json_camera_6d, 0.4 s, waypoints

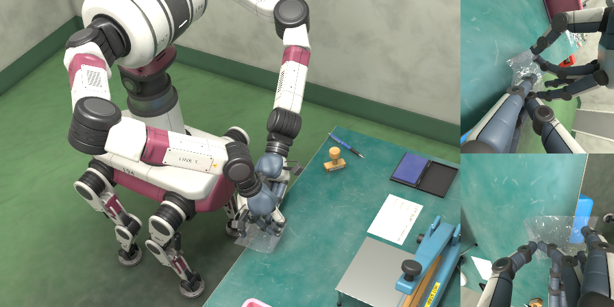R 103 186 1555, 38 71 59, -81 -5 59, 0, tips 0 -9 147, 23 78 145, 0 7 149, -23 77 145. L 78 145 1611, -26 95 -17, -73 -31 -60, 0, tips 0 -21 143, 23 -9 156, 0 -32 158, -23 -10 155. Camera 1268, -12 -71 -69
{"right": {"position": [0.103, 0.186, 1.555], "rotation": [-0.451, 0.699, -0.554, -0.806, -0.053, 0.589], "gripper": 0.000, "thumb": [0.000, -0.009, 0.147], "index": [0.023, 0.078, 0.145], "middle": [0.000, 0.007, 0.149], "ring": [-0.023, 0.077, 0.145]}, "left": {"position": [0.078, 0.145, 1.611], "rotation": [0.627, 0.033, -0.778, -0.733, -0.311, -0.605], "gripper": 0.000, "thumb": [0.000, -0.021, 0.143], "index": [0.023, -0.009, 0.156], "middle": [0.000, -0.032, 0.158], "ring": [-0.023, -0.010, 0.155]}}

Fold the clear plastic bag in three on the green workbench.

{"right": {"position": [0.102, 0.186, 1.556], "rotation": [-0.453, 0.700, -0.551, -0.805, -0.056, 0.591], "gripper": 0.000, "thumb": [0.000, 0.003, 0.142], "index": [0.023, 0.079, 0.145], "middle": [0.000, -0.008, 0.142], "ring": [-0.023, 0.077, 0.145]}, "left": {"position": [0.078, 0.145, 1.612], "rotation": [0.628, 0.035, -0.777, -0.732, -0.311, -0.606], "gripper": 0.000, "thumb": [0.000, -0.034, 0.134], "index": [0.023, -0.009, 0.155], "middle": [0.000, -0.010, 0.156], "ring": [-0.023, -0.010, 0.155]}}
